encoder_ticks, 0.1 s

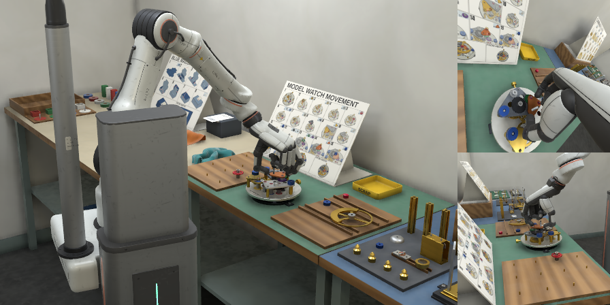R joints 63 17 116 -66 48 88, 213 -537 74, 0 1 -100, -56 -83 -1, 31, tips 22 30 157, 23 102 159, 9 62 105, -14 57 94, -30 56 84. Torso joints 519. Base. Camera -1591 372 872, 87 -36 -34, -38 -92 0
2766,2239,3370,1301,2589,3049,31,22,30,157,23,102,159,9,62,105,-14,57,94,-30,56,84,519,0,0,2048

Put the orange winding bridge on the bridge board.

2766,2238,3370,1301,2589,3049,29,23,33,155,24,100,157,9,62,105,-14,57,94,-30,56,84,519,0,0,2048
